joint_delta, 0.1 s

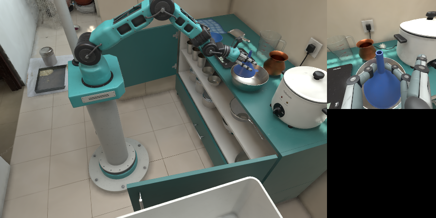R joints 13 55 85 0 -31 90, 777 -174 435, 92 -21 -33, -22 -98 0, 13, tips 0 -16 122, 19 76 117, 0 12 123, -19 76 117. Camera 92 -972 1093, 19 65 -73, 96 -29 -1

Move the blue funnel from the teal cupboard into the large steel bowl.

R500513474500509500487t500506498i500500500m500491497
